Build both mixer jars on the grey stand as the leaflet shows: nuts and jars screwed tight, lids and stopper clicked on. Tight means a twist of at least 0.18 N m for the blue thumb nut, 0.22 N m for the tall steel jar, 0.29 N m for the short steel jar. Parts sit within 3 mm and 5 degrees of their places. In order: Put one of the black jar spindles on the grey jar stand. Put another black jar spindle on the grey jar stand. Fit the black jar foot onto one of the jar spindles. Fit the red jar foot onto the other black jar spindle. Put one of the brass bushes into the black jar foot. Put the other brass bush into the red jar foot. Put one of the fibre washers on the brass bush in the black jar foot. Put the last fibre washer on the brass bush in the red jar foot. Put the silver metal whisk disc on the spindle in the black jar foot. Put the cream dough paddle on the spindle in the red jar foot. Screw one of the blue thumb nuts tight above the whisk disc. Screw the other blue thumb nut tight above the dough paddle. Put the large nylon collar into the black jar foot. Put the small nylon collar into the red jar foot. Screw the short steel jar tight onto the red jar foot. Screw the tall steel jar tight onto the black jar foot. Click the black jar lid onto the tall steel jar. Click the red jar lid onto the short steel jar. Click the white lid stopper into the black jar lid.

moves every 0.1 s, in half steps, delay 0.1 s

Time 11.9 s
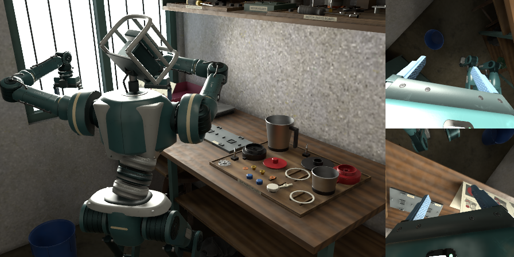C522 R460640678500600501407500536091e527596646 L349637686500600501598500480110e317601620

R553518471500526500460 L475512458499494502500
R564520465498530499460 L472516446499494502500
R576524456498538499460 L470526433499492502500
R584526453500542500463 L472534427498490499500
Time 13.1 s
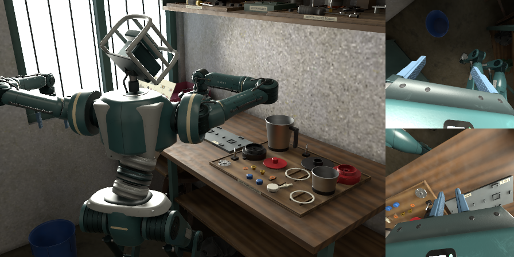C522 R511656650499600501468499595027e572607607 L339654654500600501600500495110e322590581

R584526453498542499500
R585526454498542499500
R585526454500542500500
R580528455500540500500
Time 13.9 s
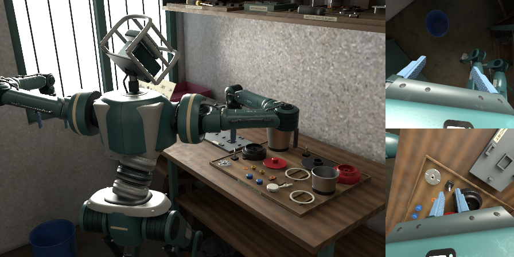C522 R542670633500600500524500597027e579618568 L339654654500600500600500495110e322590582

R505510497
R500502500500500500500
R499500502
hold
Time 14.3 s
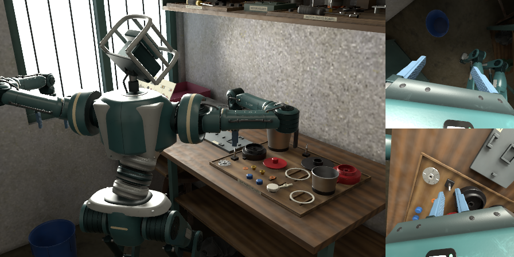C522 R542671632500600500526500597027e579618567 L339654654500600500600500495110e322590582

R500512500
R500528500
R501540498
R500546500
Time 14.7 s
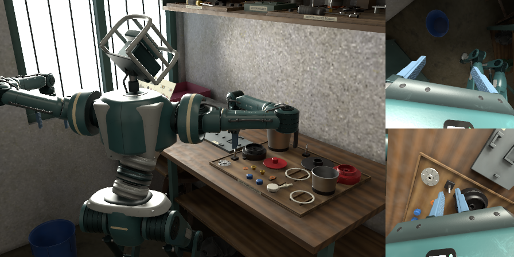C522 R542676632500600500526500597027e579619567 L339654654500600500600500495110e322590582

R500542500502500501500
R500532500
R500518500
R500508500
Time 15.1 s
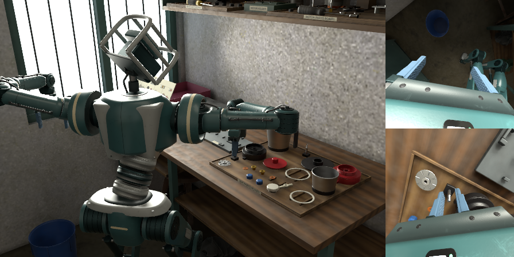C522 R542683632500600500526500597027e579620567 L339654654500600500600500495110e322590582

hold
hold
R500500500500500500474
hold
hold
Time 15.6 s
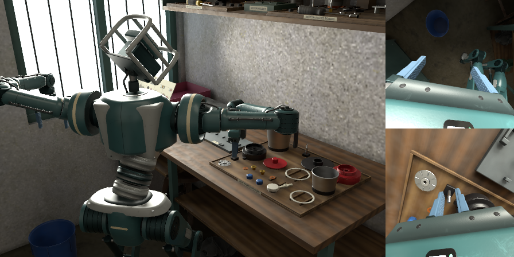C522 R542684632500600500526500597019e579620567 L339654654500600500600500495110e322590582

hold
hold
hold
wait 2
R500488500
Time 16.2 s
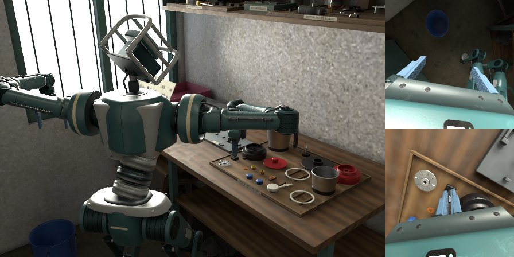C522 R543684632500600500526500597006e579620567 L339654654500600500600500495110e322590582

R497474503
R493460520
R487456544
R479472569e503480583 Le500500500
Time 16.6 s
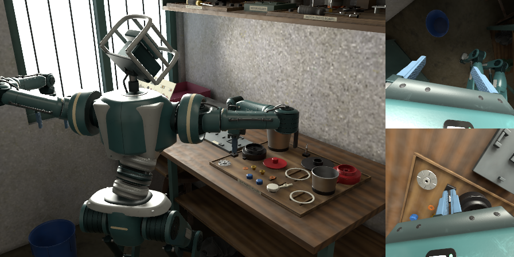C522 R541677635500600500526500597006e579619572 L339654654500600500600500495110e322590582

R474490588
R473496595
R471498593
R470500595
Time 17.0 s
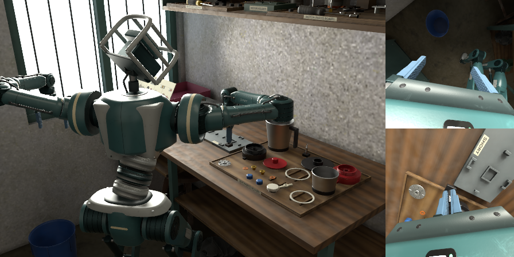C522 R536675654500600500526500597006e577615595 L339654654500600500600500495110e322590582

R470500595
R472498596
R472498596
R470500595e453494581
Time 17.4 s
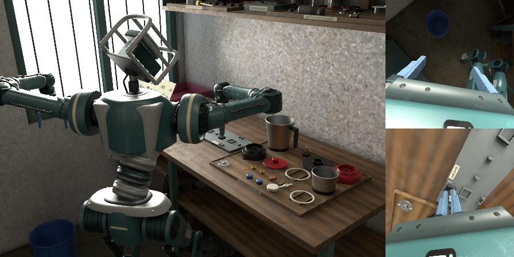C522 R530674675500600500526500597006e569615614 L339654654500600500600500495110e322590582

R471500593e447496578
R473498595e441500576
R473500595e436504574
R473500592e433502564
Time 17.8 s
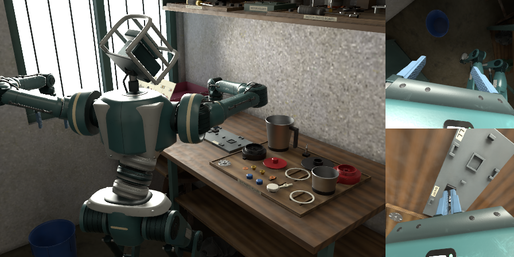C522 R523674695500600500526501597006e557614631 L339654654500600500600500495110e322590582

R475504583502500501500
R483514561
R491522539
R497518519
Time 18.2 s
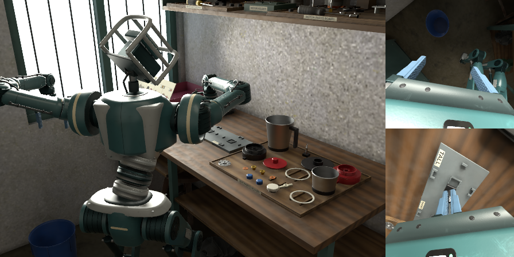C522 R518676710499600500526501597006e544617641 L338654654500600500600500495110e322591582

hold
R502502501
hold
hold
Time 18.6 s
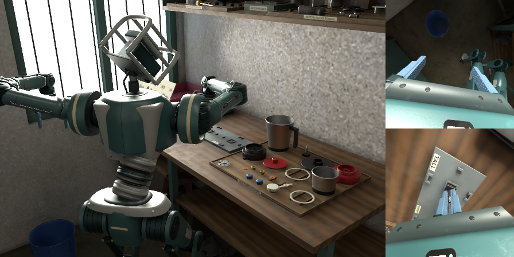C522 R518678712499600500526500597006e544617642 L339654654500600500600500495110e322591582

R501502498
R503506500501500498500
R504510498
R504510498
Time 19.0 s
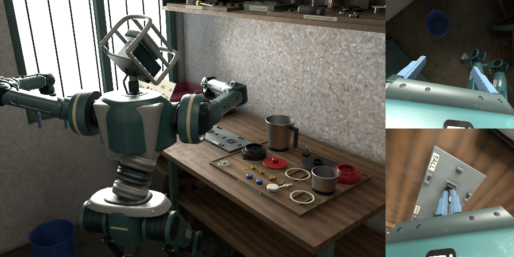C522 R519679712500600501526499597006e544618641 L339654654500600500600500495110e322591582

R503510500
R500508500
R500508500
R500506500
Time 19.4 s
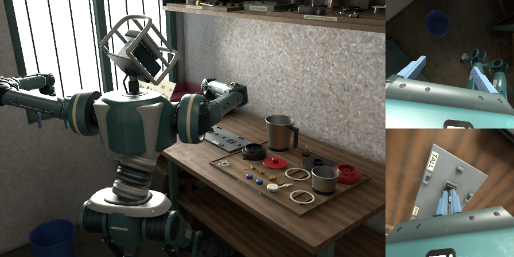C522 R519681712500600501526499597006e544618641 L339654654500600500600500495110e322591582

R500506500
R500510500
hold
R500500500
hold
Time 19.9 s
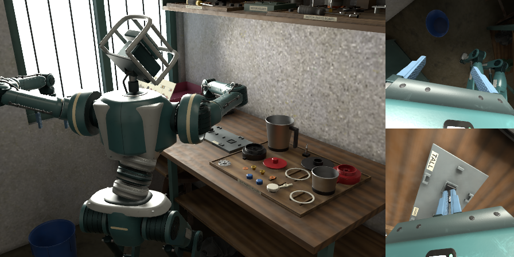C522 R519681712500600501526499597006e544619641 L338654654500600500600500495110e322591582

hold
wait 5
R498500499
hold
R500502500
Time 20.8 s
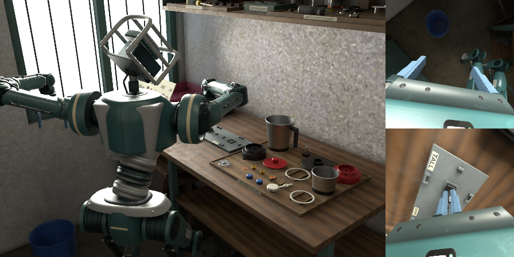C522 R519681712500600501526499597006e544619641 L339654654500600500600500495110e322591582

hold
R500504500
R500504500
R500506500
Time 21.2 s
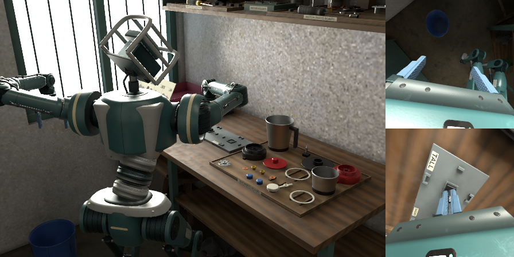C522 R519682712500600501526499597006e544619641 L339654654500600500600500495110e322591582

R500506500
hold
hold
R500502500500500500514
hold
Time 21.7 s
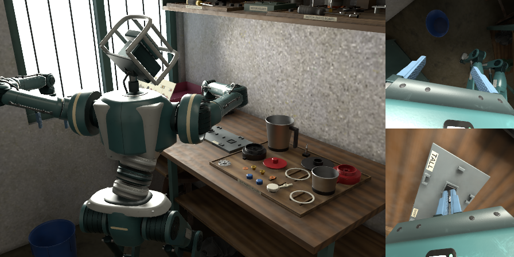C522 R519683712500600501526499597006e544619641 L339654654500600500600500495110e322591582

hold
hold
hold
hold
R500486500
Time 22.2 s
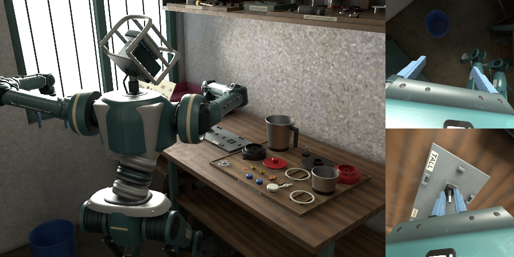C522 R519683712500600501526499597020e544619641 L339654654500600500600500495110e322591582

R501470498500500500506
R507446495500504500500
R517430489500508500500
R539430472500510500500
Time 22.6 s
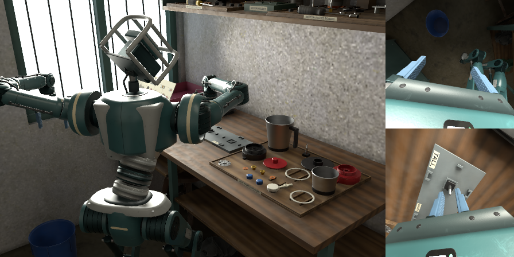C522 R521672711500600501528499596026e546614640 L338654654500600500600500495110e322591582

R560440456498512499500
R573448447498512499500
R575452445500512500500
R575456445499512502500
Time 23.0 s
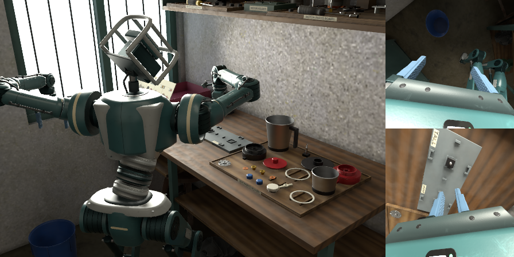C522 R535660700500600501537499593026e558609628 L339654654500600500600500495110e322591582

R575456445499512502500
R575456445498512499500
R577458445498512499500
R577462445500512500500
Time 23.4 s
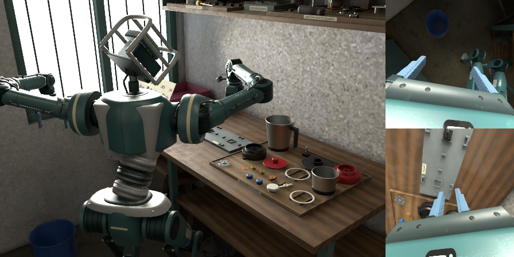C522 R551651688500600501545499589026e568607615 L338654654500600500600500495110e322591582

R579466443500512500500
R580472442498512499500e526492441
R582476443498512499500
R581482440499512502500
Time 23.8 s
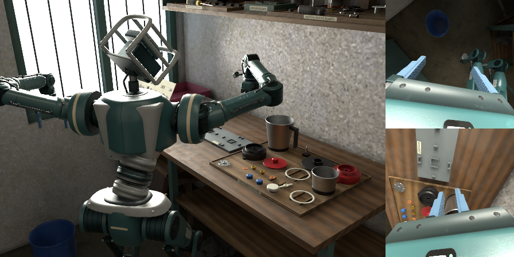C522 R569645675500600501553499585026e574606602 L338654654500600500600500495110e322590582

R581486440499512502500
R584492440498512499500
R584498440498512499500
R583506442500512500500
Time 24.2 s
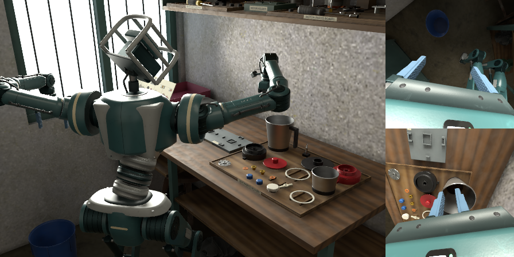C522 R587643662500600500561500580026e577608591 L338654654500600500600500495110e322590582

R583510442500512500500
R584512440498512499500
R583514442498512499500
R580518442501512498500
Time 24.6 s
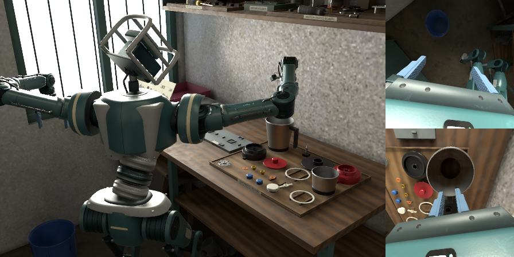C522 R605645649500600500568501574026e579611582 L339654654500600500600500495110e322590582

R580526442501512498500
R572544448500512500500
R559562461500512500500
R537580474498512499500
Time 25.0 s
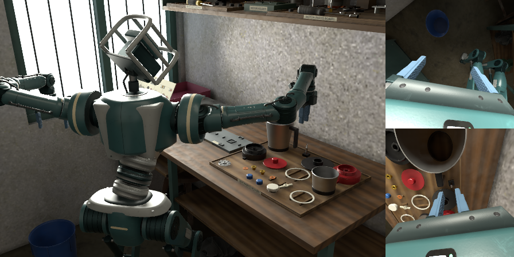C522 R620654638500600500574500567026e579614576 L339654654500600500600500495110e322590582

R519586487498512499500
R507574495500508500500
R501556498500506500500
R500530500
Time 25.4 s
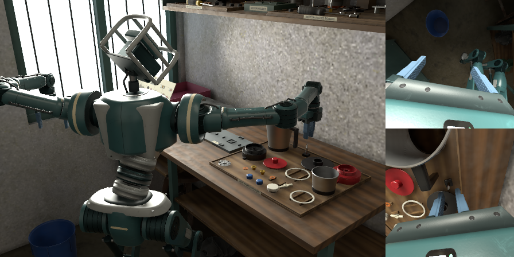C522 R622670636500600499578501562026e580617575 L339654654500600500600500495110e322590582

R500508500501502498500
hold
hold
R497522497
